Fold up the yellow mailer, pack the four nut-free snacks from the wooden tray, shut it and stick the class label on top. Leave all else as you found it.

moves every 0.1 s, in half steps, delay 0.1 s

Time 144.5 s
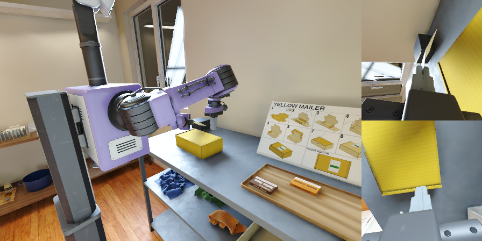C516 R540582483495600501581504558000e534510400 L513579520544530585487596474000e428528520

L491502334e563572437
L494502378e545562448
L496500430e526538467
hold
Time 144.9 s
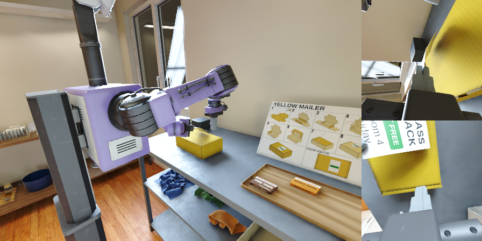C516 R540582482495600501581504558000e534510400 L511580493544530585486596474000e438538511

hold
hold
hold
R481506525 L500528496496500502500
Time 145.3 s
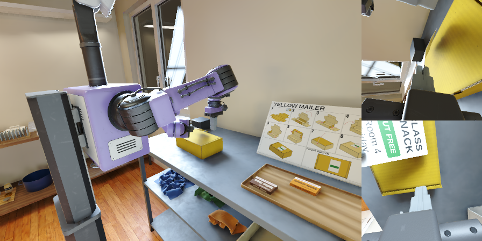C516 R540582483495600501581504558000e534510400 L511580491544529585487596474000e439540509

R463514554 L498554492494500502500
R444520577 L495570488488500505500
R438526585 L493568488486500507500e503520490
R442532579 L493546490e500516494
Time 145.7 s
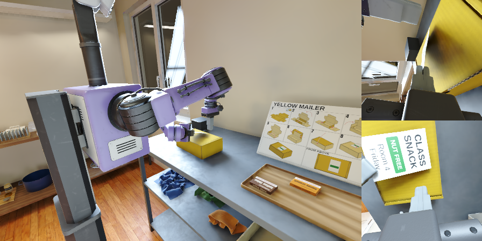C516 R536583488495600501581504558000e530511406 L511586490543532584486595472000e440541508

R450542569
R463552552
R474558535 L500502498498500500500
R485552521
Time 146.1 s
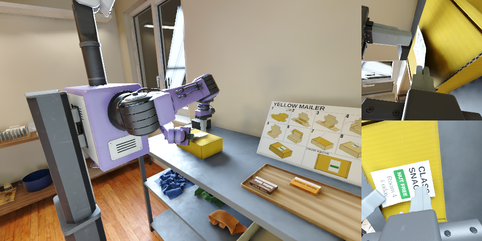C516 R527590501495600500581504558000e522517418 L510592489542537583483593467000e440543507

R493542510 L500500500498500500510
R496526504 L500498498500500500508
L500496498
L502496500500500500505
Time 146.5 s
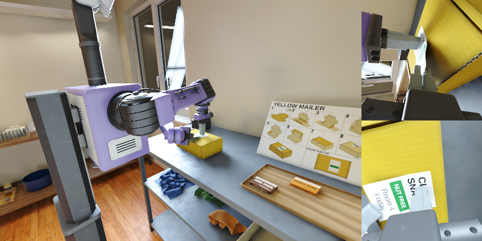C516 R526595502495600501582503558000e519521421 L510591489542537583483593467007e440543507

L500496500500500500505
L491494482
L480490461498500502504e509504489
L473474447492502504500e518474491
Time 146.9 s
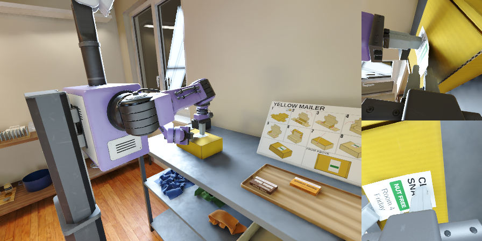C516 R526595502496600501582503558000e519521421 L509590487542537583483593467016e440543507

L469456454486504509500e518436501
L470452498483510511500e488414535
L467458550481518513504e440420571
L465470600483526513500e387434602
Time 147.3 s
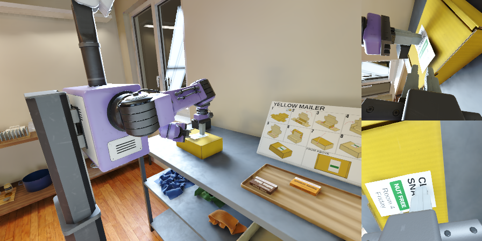C516 R526595502495600501582503558000e519521421 L504584481543544579478590462020e442537507

R498510500 L465476626485532513500e350442610
R490498493 L465478636487536511500e329448597
R477484483e521478479 L467478638487536511503e314450582
R460486472e528474470 L465478638487538511500e307456558
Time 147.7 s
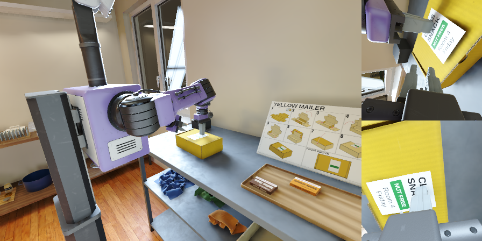C516 R525595502495600501581503558000e519520421 L499581501552554567466584458023e422527523

R452494464 L463476636487538511500e306462536
R460510470 L461474634487538511500e315470516
R473520479 L463478626489536511500e338482501
R481506483 L475482593490528507500
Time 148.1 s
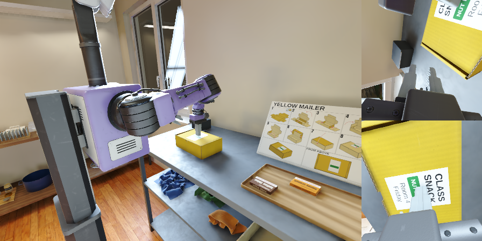C516 R519595498495600501581503558000e523517417 L493577522560562552453579461023e393520531

R475486481
R460486470 L495496520
R454494466
R460514470
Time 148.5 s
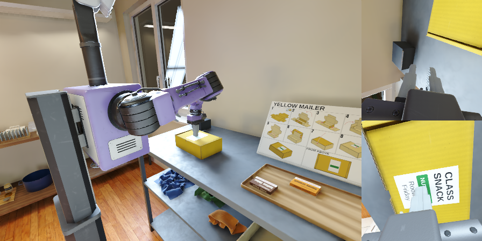C516 R515594495495600501581503558000e525514415 L491576531563564543447577463023e379519530

R477518483
R492486492
R502444496e505476486
R515410485
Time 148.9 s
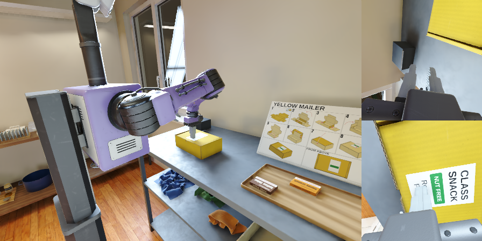C516 R511596492495600501581504558000e526512413 L491576532563564543447577463023e378519530

R530398470500500500510
R551402451500500500507
R569410436500500500514
R580418426e537462414
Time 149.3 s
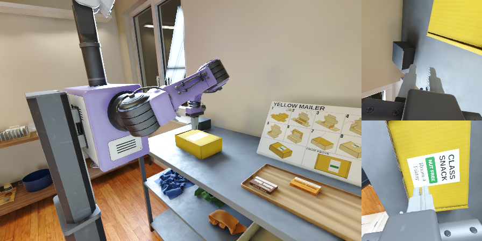C516 R515580487495600501582503558004e528505407 L491576531563564543447577463023e378520530

R588422421498500500533
R590424419
R588428421
R565448442
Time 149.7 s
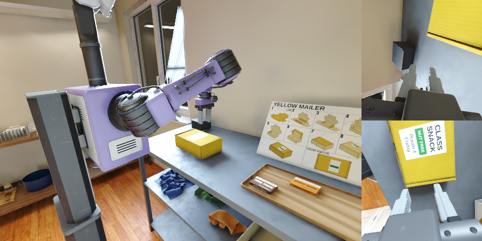C516 R529567475495600501582503558045e533499393 L491576531563564543447577463023e378520530

R538470466
hold
hold
R500500500
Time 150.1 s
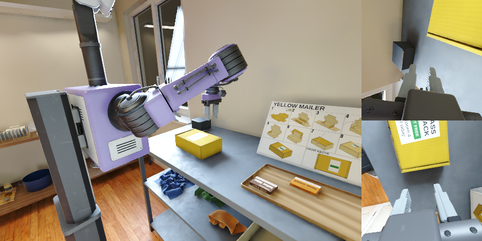C516 R535562469495600501582504558045e535496386 L491576531563564543447577463023e378520530

hold
hold
hold
hold
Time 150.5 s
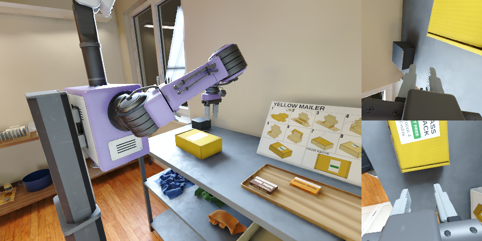C516 R535562469495600501582504558045e535496386 L491576531563564543447577463023e378520530

hold
hold
hold
hold
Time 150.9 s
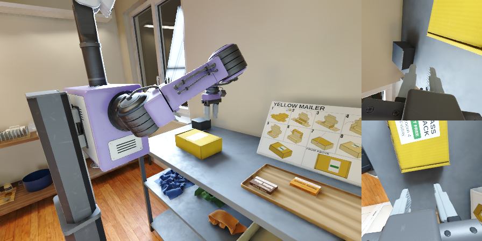C516 R535562469495600501582504558045e535496386 L491576531563564543447577463023e378520530

hold
hold
hold
hold
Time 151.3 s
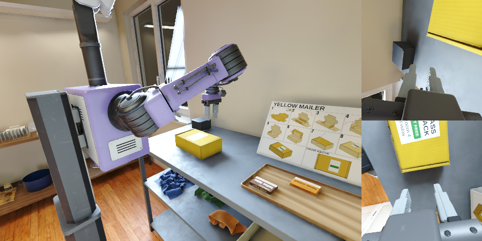C516 R535562469495600501582504558045e535496386 L491576531563564543447577463023e378520530

done
